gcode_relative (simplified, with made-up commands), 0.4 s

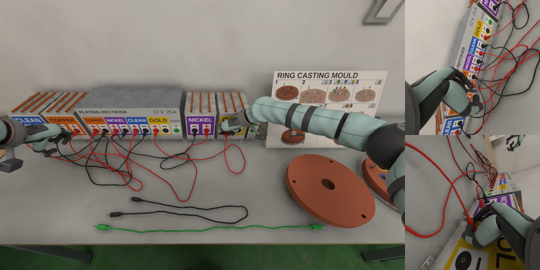R 640 -98 46, 40 0 -91, -2 100 0, 0, tips 20 32 88, 16 49 92, 5 38 53. L 466 411 162, 11 27 -96, -93 37 0, 9, tips 15 -24 91, 15 -55 91, 6 -37 62. Base. Head 0 34. Camera 179 1 507, 70 0 -71, 0 -100 0

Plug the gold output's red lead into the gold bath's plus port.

T1 G91 G1 X1.6 Y-0.2 Z-0.6
T2 G91 G1 X0.3 Y-0.3 Z-0.1
